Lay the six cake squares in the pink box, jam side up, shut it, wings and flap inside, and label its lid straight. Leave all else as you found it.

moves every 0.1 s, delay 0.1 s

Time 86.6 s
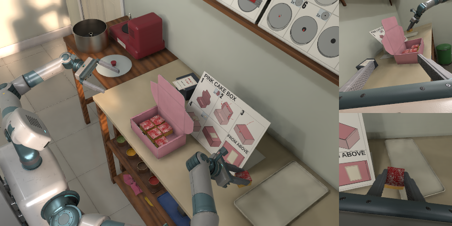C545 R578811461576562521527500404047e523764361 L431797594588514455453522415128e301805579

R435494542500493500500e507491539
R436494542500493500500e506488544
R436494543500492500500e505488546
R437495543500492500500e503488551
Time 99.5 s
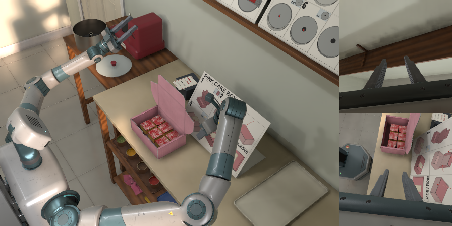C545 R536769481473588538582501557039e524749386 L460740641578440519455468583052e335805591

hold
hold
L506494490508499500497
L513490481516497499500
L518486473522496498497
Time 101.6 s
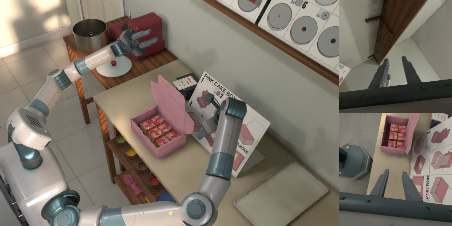C545 R536769481473588538582501557039e524749386 L486730593568444453439421506039e365794594

L515507460526503497500
L514509461525503497500
L513510463525503497500
L513512464526504497500
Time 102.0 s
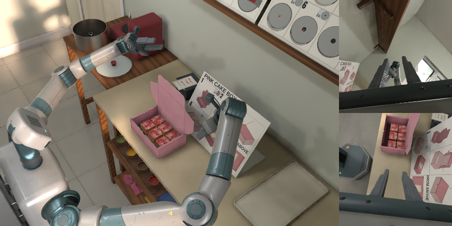C545 R536769481473588538582501557039e524748386 L491733581565458437436424486039e373789594

L511513466526504497500
L510514468526505498500
L508514471525505498500
L507514474526505499500
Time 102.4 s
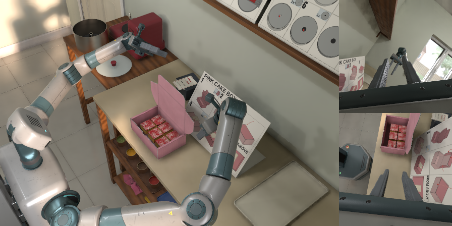C545 R536769481473588538582501557039e524748386 L496737570560475424433433468039e380783593

L506515477526505499500
L504515479526506499500
L503515483525506500500
L502515485525506500500
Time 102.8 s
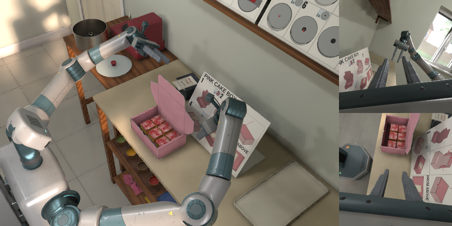C545 R536769481473588538582501557039e524748386 L498743561555500416429447453039e387773590

L500515489526506501500e517470490
L498514492526506501500e516467490
L495512495526506502500
L493509499525506503500
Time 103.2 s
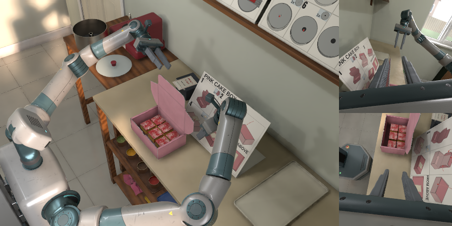C545 R537769481473588538582501557039e524749386 L499748558550521416426460446039e391766588

L492507502525506503500
L491505506525505504500
L489504508526505504500
L487502510526505505500
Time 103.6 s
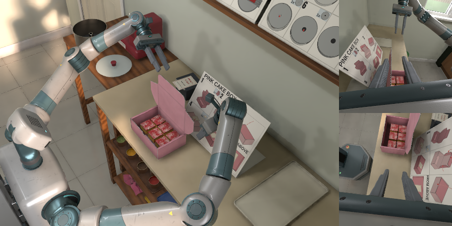C545 R536769481473588538582501557039e524748386 L497751559543545422423473442039e394756585

L486501513526505505500
L485499515525505506500
L484498517525505506500
L484497517524505506500
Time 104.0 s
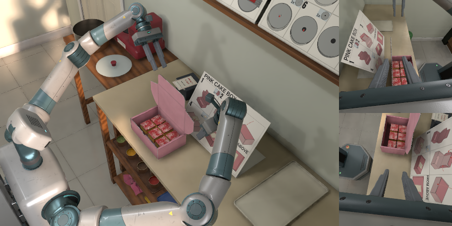C545 R536769481473588538582501557039e524748386 L493751563536568436421486440039e397745581

L484496517523504506500
L486496515520503505500
L489496512516503504500
hold
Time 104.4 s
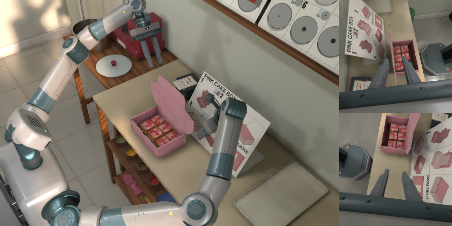C545 R537769481473588538582501557039e524748386 L488751568529584454419496442039e398736576

L496499504505501501500
hold
hold
L498499499
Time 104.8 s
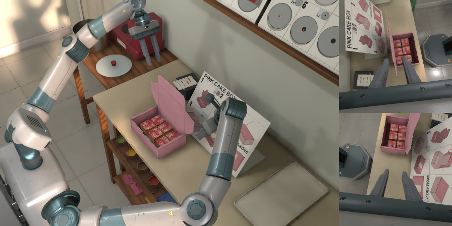C545 R537769481473588538582501557039e524748386 L487750570526588461418499443039e398733575

hold
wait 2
R498499500 L498500499
hold
hold
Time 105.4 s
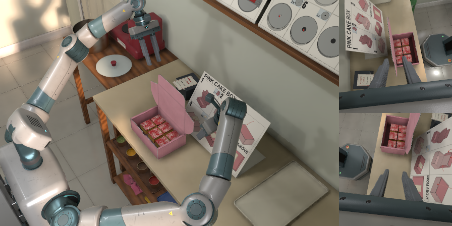C545 R536769481473588538582501557039e524748386 L487750570526588461418499443039e398733575

hold
hold
B498504500
B492514500
B485528501
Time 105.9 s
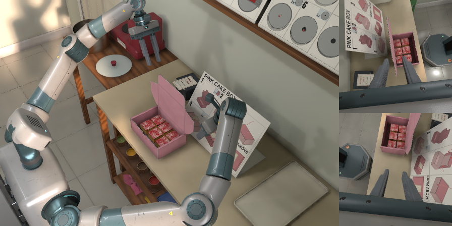C545 R536769481473588538582501557039e524748386 L486750570526588461418499443039e397734575

B479539501
B477544502
B479540502
B485530501
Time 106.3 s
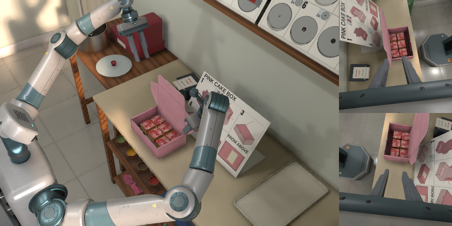C545 R520769490473588538582500557039e509748394 L470750579527588461418499443039e382734583

B493514500
hold
hold
hold
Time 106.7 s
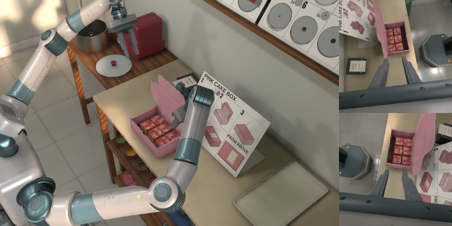C545 R513769495473588538582500557039e501749399 L462750583527588461418499443039e374734587

hold
hold
hold
hold
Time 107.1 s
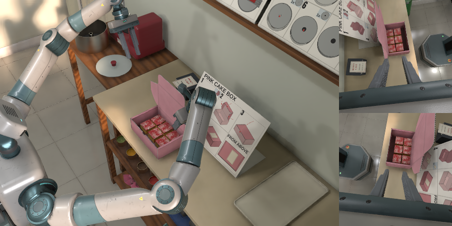C545 R513769494473588538582500557039e501748399 L462750583527588461418499443039e374733587

hold
hold
hold
L498499500
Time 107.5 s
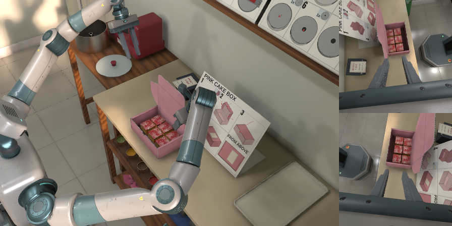C545 R513769494473588538582501557039e501748399 L463750583526588461418499443039e374734587

hold
hold
R499500499 L499501499
R499506499e500507503 L499506499e504507498
R499514499e500516503 L498514499e504516498
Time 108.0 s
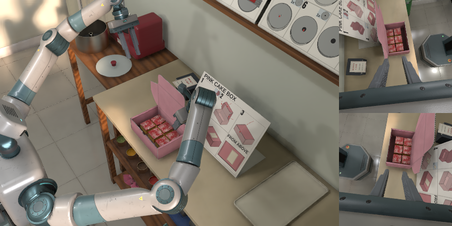C545 R513769494473588538582501557039e501748399 L463750583526588461418499443039e374734587

R499524500e501525503 L498524499e504525499
R499531500e501531502 L499531499e502531501
R499533500e501532502 L499533499e502533502
R499531500e501531502 L499531499e502531501
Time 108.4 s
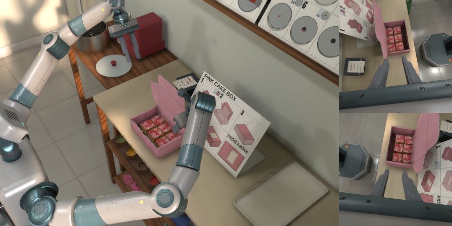C545 R513776494473588538582501557039e501755398 L463757583526588461418499443039e374740588

R499527499e501529503 L498527499e503529499
R499526499e500529503 L498526499e504528498
R499524499e500528504 L499524499e506527496
R499518500e499522505 L499517500e507522495
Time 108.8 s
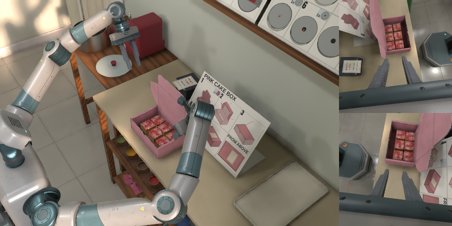C545 R513786494473588538582500557039e502764398 L463767583527588461418499443039e373750588

Re499513505
hold
R498499499
hold
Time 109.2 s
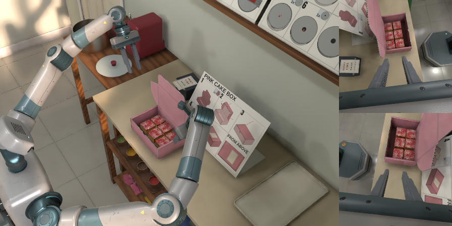C545 R513791494473588538582501557039e501770399 L463771583527588461418499443039e374755587

hold
hold
R511502505 L505512505
R524505511 L511525511
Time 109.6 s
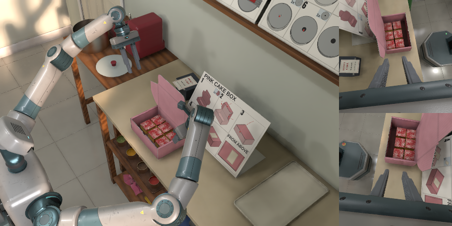C545 R513790494473588538582501557039e501770399 L463771583527588461418499443039e374755587

R537508518 L519538517
R544510523 L523545519500499500500
R541510526 L524546517
R535509526 L522542513
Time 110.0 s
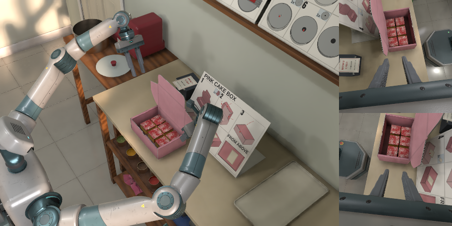C545 R523793499472588538582501558039e501770408 L468781587526588461418499443039e378760587

R526507524 L518534509
R519505519500500499500 L515526505
R511503512 L509515502
R505501506 L504507500
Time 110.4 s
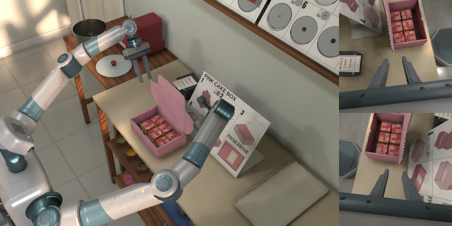C545 R533795507472588538582501558039e499769423 L475794591527588461418499442039e384766587

hold
hold
hold
hold
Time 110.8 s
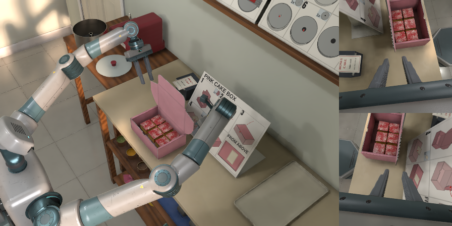C545 R535796508472588538582501558039e498768426 L476796592527588461418499442039e384767587

hold
Le507505498
hold
Le510512499
hold
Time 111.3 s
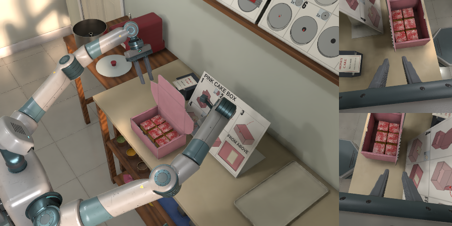C545 R535796508472588538582501558039e498768426 L476796592527588461419499442039e385769587

hold
hold
hold
hold
R493503506500501500497 L504504491500500500497
